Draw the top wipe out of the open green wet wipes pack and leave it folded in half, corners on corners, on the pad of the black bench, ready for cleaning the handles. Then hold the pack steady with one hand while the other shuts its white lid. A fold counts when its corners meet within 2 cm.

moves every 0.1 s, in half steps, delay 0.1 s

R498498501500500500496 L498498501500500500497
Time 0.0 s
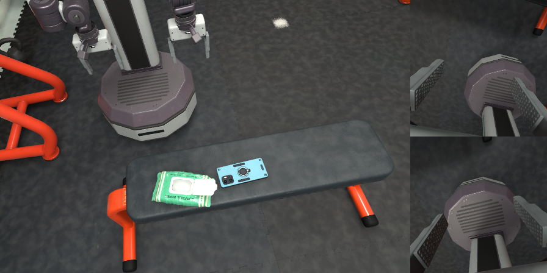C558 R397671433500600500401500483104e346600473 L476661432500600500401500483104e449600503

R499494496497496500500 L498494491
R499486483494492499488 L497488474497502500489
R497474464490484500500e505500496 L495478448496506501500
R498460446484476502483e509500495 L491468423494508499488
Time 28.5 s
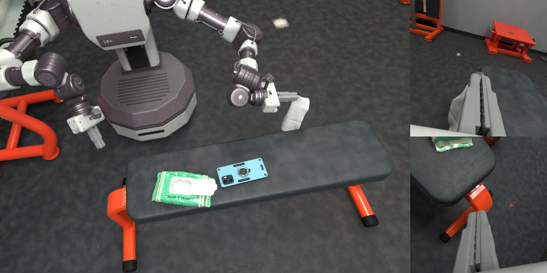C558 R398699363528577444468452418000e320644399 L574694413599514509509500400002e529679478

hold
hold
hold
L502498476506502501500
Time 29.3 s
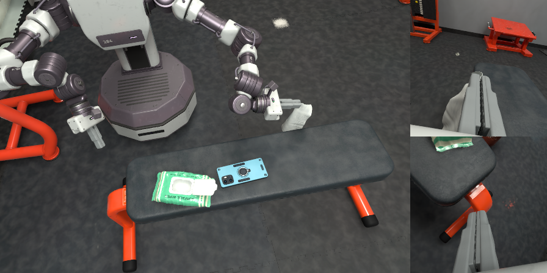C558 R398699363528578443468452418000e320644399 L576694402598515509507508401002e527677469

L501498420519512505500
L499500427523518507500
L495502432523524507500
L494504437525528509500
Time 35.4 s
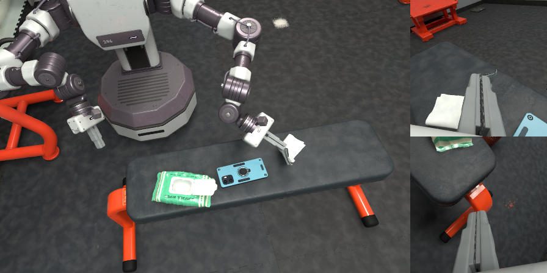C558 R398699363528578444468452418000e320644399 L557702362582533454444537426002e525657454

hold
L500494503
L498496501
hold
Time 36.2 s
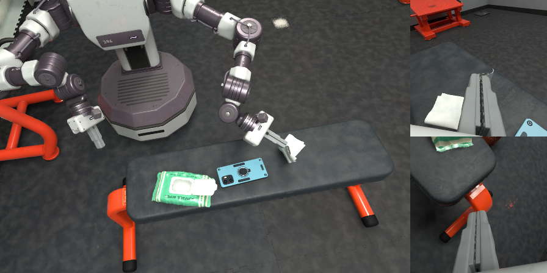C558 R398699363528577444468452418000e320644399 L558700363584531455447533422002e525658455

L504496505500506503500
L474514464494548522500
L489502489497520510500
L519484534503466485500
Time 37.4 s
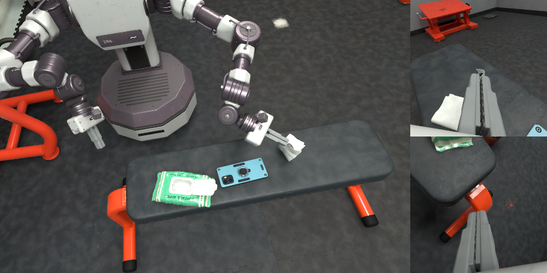C558 R398699362528578444468452418000e320644399 L559700364586529458450534421002e524660454

hold
L497498500498502501500
L498496501
hold
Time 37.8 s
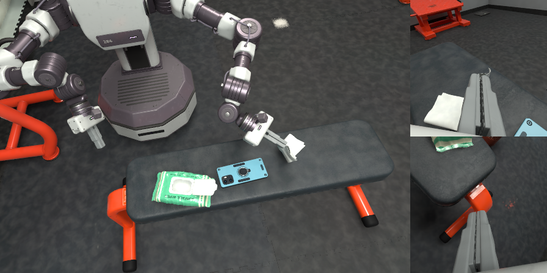C558 R398699363528577444468452418000e320644399 L557701362583531454446532422002e525658455

hold
hold
hold
hold
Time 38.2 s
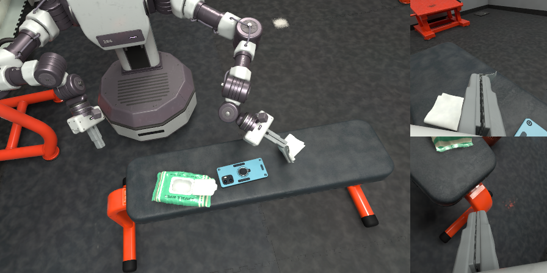C558 R398699363528577444468452418000e320644399 L557701363583531454446532422002e526658455

hold
hold
hold
hold
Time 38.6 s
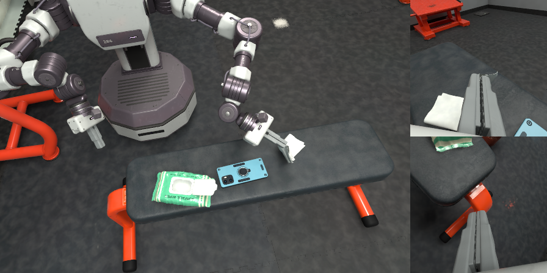C558 R398699363528577444468452418000e320644399 L557701363583531454446532422002e526658455

hold
hold
hold
L501496507494498502500
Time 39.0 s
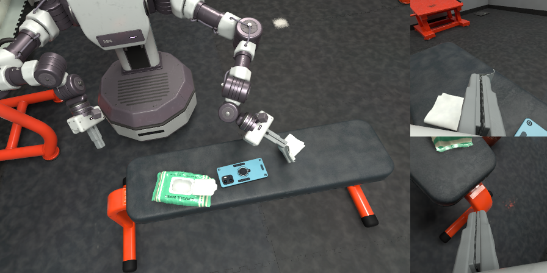C558 R398699363528577443468452418000e320644399 L557701363583531454446532422002e526658455

L501496514488496507500
L504494522480494510500
L505492526477492513500
L505494529475492514500
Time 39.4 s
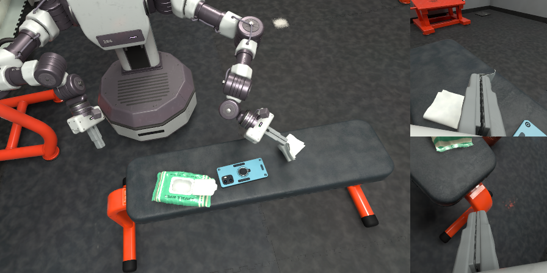C558 R398699363528577444468452418000e320644399 L558700365583531454447522418002e527659458

L505494529474492515500
L505494529473492514500
L505492529473492514500
L505494529475492514500
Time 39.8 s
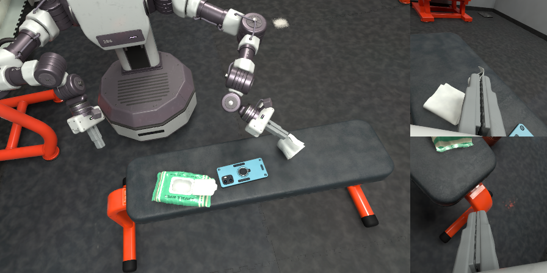C558 R398699363528577444468452418000e320644399 L559700371583531453450500413002e530661465

L505494529475492514500
L505494529475492514500
L507494528473492514500
L505494529473492514500
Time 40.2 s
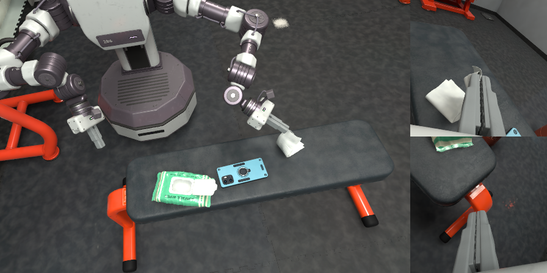C558 R398699363528577444468452418000e320644399 L561699377582531452456480412002e533661472

L505494529475492514500
L503492523479494512500e508494519
L502494516485496510500e504492512
L502496509491496505500e501498504
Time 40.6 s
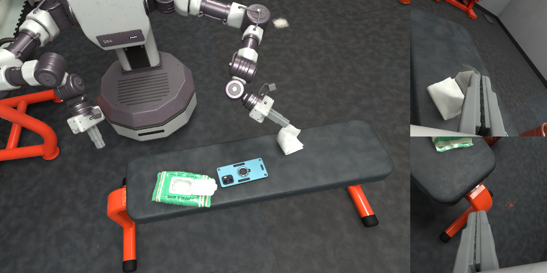C558 R398699363528578444468452418000e320644399 L562698382582531451463462415002e535661479

hold
L498498501
hold
hold
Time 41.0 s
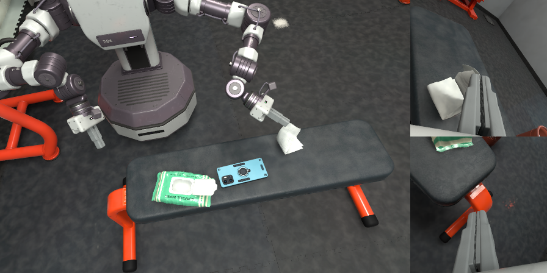C558 R398699363528577444468452418000e320644399 L562698383582531451465459416002e535661480

hold
hold
hold
L496498495506502495500
L493498488514506492500
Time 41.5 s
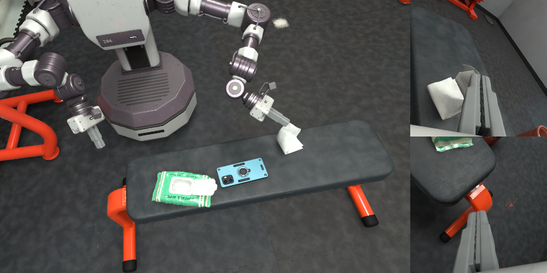C558 R398699363528577444468452418000e320644399 L562698383582531451465459416002e535661480

L491498479520508490500
L490500477523508487500
L489502476525508486500
L487500474525510483500
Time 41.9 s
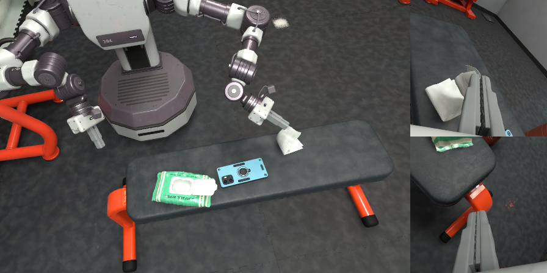C558 R398699363528577443468452418000e320644399 L561699379582531451459473413002e534661476

L489500473525510486500
L490500475526510485500
L490500475526510485500
L489500476525510483500
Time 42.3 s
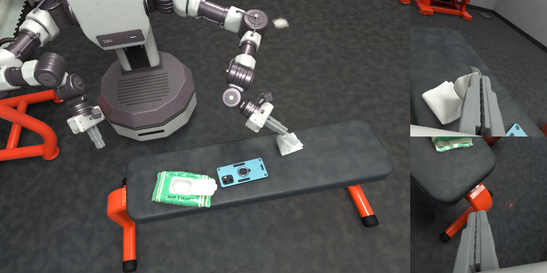C558 R398699363528577443468452418000e320644399 L559699373582531451451494413002e532660469

L487500474525508486500
L489500476525508486500
L489500476525510486500e484488464
L489500476523510484500
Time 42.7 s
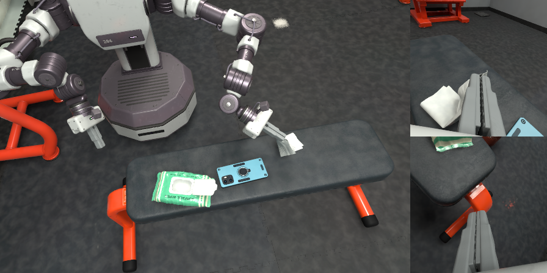C558 R398699363528578444468452418000e320644399 L557700368582531452446514417002e529660463

L491498479520508487500
L493500485515504490500
L496500495509502495500
L496498498
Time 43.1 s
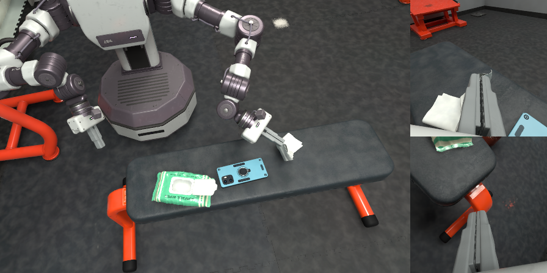C558 R398699363528578444468452418000e320644399 L555701364582531452443531424002e527657457

L498496501
hold
hold
hold
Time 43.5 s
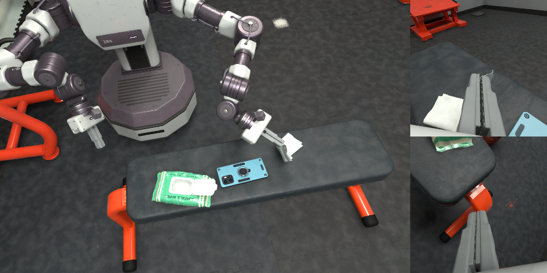C558 R398699363528577443468452418000e320644399 L555701363582531452443532424002e527658457

hold
hold
hold
hold
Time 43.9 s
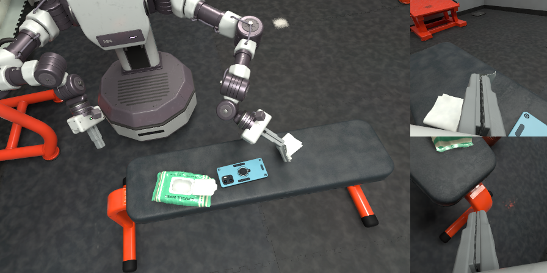C558 R398699363528577444468452418000e320644399 L555701363582531452443532424002e527658457

hold
hold
hold
L508478507494504502500
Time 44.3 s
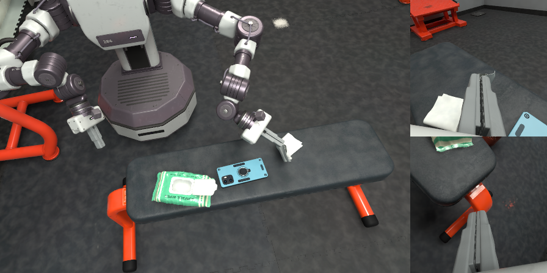C558 R398699363528577444468452418000e320644399 L555701363582531452443532424002e527658457

L517458512487510505500
L528436519479514509500
L532426521475518510500
L540424522471520512500
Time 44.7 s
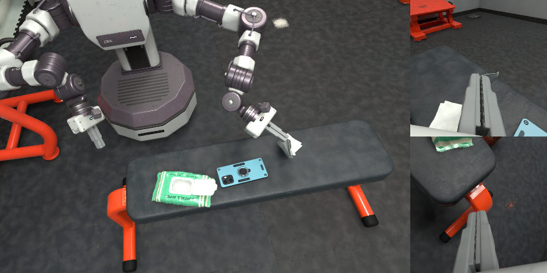C558 R398699363528577444468452418000e320644399 L559694365578529445438524425002e531652465

L550430522473520511500
L563442519481520508500
L575454518490520503500
L579468517494520502500
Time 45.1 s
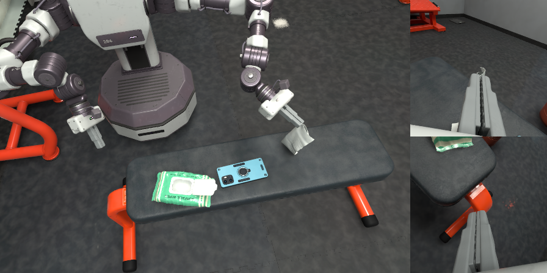C558 R398699363528577443468452418000e320644399 L569680369568524431428507431002e538646483

L584476516496520501500
L585480515496518501500
L582480514496518501500
L582480514495518504500e501494502
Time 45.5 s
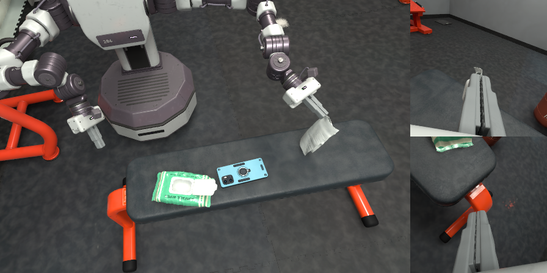C558 R398699363528577443468452418000e320644399 L586675372558523421419504442002e539645492

L581480516495518504500
L565480512496514501500
L549488510497512500500
L525490503
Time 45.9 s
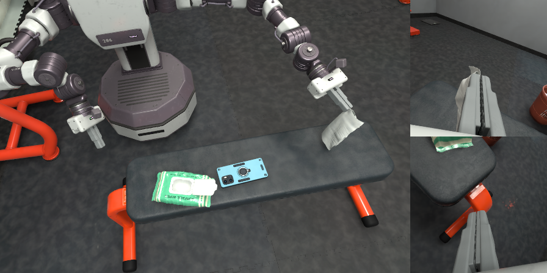C558 R398699363528577443468452418000e320644399 L602672375548521415413500451002e539645492

hold
hold
hold
hold
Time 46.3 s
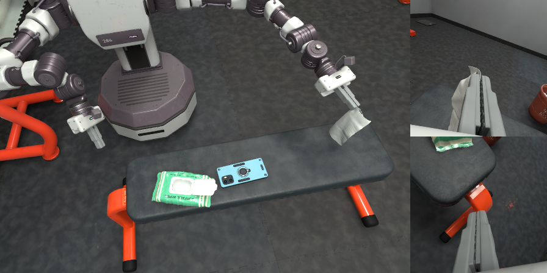C558 R398699363528577443468452418000e320644399 L606671375545520413411500454002e539645490

hold
hold
hold
hold
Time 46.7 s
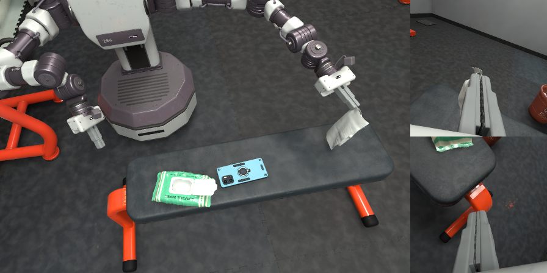C558 R398699363528577443468452418000e320644399 L606671375545520413411500454002e539645490

hold
hold
hold
hold
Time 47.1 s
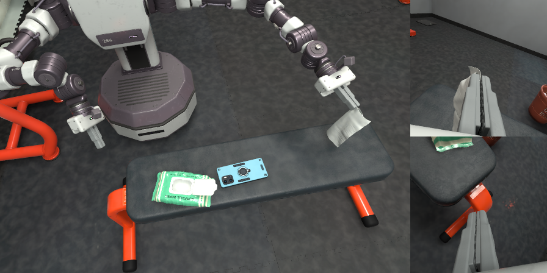C558 R398699363528577443468452418000e320644399 L606671375545520413411500454002e539645490

hold
hold
hold
hold
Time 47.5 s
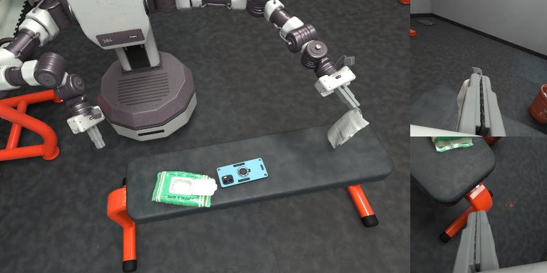C558 R398699363528577443468452418000e320644399 L606671375545520413411500454002e539645490

hold
hold
hold
hold
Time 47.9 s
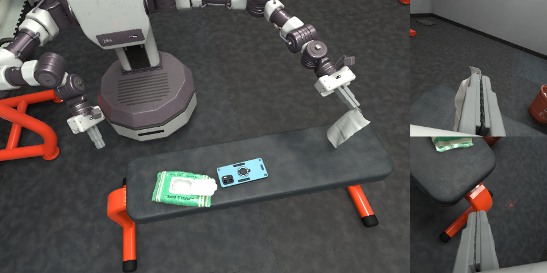C558 R398699363528577444468452418000e320644399 L606671375545520413411500454002e539645490

hold
hold
hold
hold
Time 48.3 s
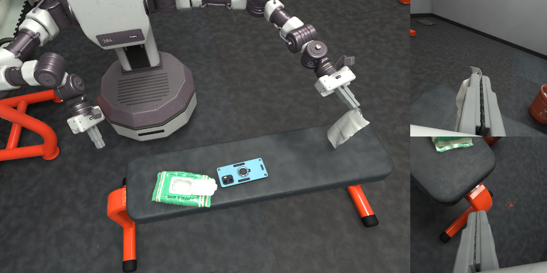C558 R398699363528577444468452418000e320644399 L606671375545520413411500454002e539645490

hold
R508498504502496496500 L481496502500506500500
R519494505505492491510e488500504 L461496502500514500500
R536490507506486482507e477498506 L434492503500526500500
R549486510509482475508e472504509 L413492502500534500500e503498536
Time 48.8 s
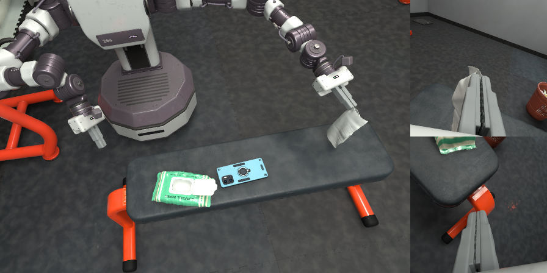C558 R400699363532578446469454417001e319644399 L602671375542521411409500458002e539645492

R558482513511478471500e470520511 L400492502500538500500e503496536
R561480513511476469505e475532510 L396492503500538500500e501494530
R562482515513476467500 L397494504500540500500
R559480514513478467503 L397494504500540500500
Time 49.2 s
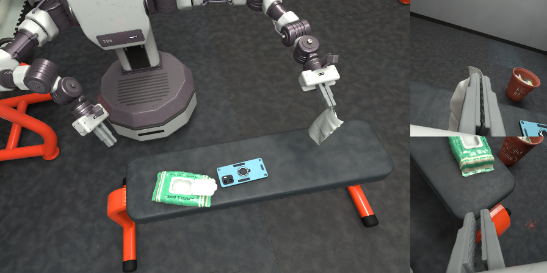C558 R411696365552574457474466410011e314646401 L584670376519521404402500480002e540645500

R559478514513478467500 L395494506500540500500
R559478514511476469503 L395494506500540500500
R559478517510476467500 L395492506500540500500
R558478516510476467504 L395494506500540500500
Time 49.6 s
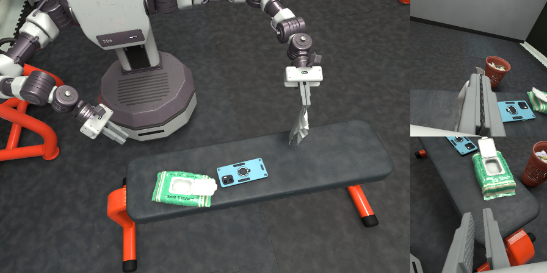C558 R423692368573563473483479404017e312654402 L563669377493521402400500507002e540645504

R556478517511478469500 L395494506500540500500
R555476515513478467503 L395496506500540500500
R555478518514478469500 L395496506500540500500
R552476515511478469503 L394496504500538500500
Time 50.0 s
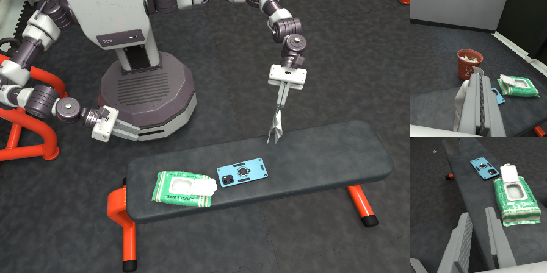C558 R435688371588547490495489401023e316663403 L542669378467521408406500534002e540644504

R554476517511476469500 L394494504500538500500
R551476516511478469503 L394496504500538500500
R548476516511480471500 L397498504500540500500
R544478514509480473500 L394498504500540500500e497492454
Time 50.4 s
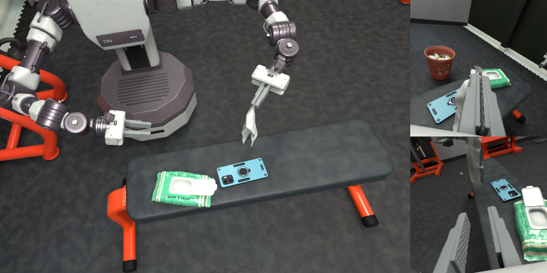C558 R446684374596527509510497401030e324670402 L521668378444521420418500557002e540644500

R531484511507486479500 L397498504500538500500e496488452
R518488506505492486500 L397496504500538500500
R508494504 L400496505500538500500
R501496502502498499500e505492496 L401498506500538500500
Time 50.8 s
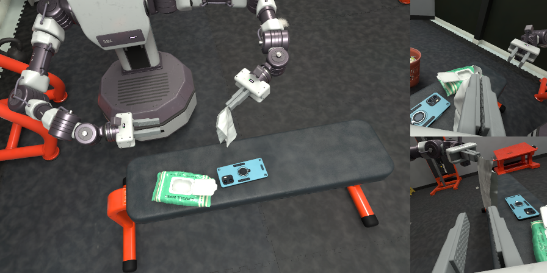C558 R453681376597512520520500402030e332674401 L500668379424521438436500577002e539643490

R498498501 L404500507500536500500
L411498506500534500500
L430496504500528500500
L452498504499518498500
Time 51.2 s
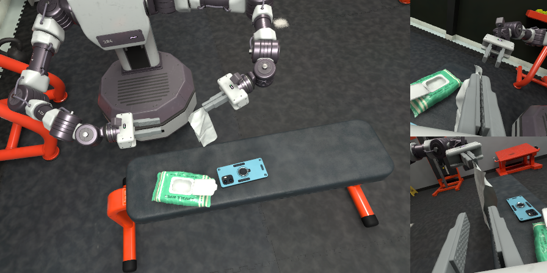C558 R454680376597511521521501402030e332673401 L481668380411521459458500591002e537642479

L477498503499510498500
L491498502500504500500
L498498501
hold
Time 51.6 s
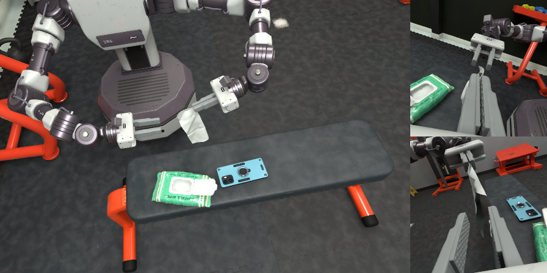C558 R454680376597511521521501402030e332673401 L475668380408521467467500594002e535641474

hold
hold
hold
hold
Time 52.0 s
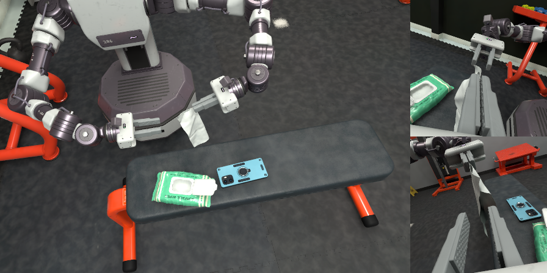C558 R454680376597511521521501402030e332673401 L475668380408521467466500594002e535641474

hold
hold
hold
hold
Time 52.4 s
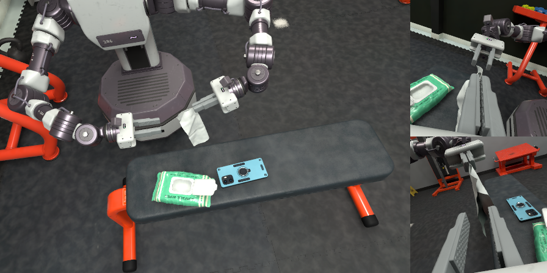C558 R454680376597511521521501402030e332673401 L475668380408521467466500594002e535641474

hold
hold
hold
hold
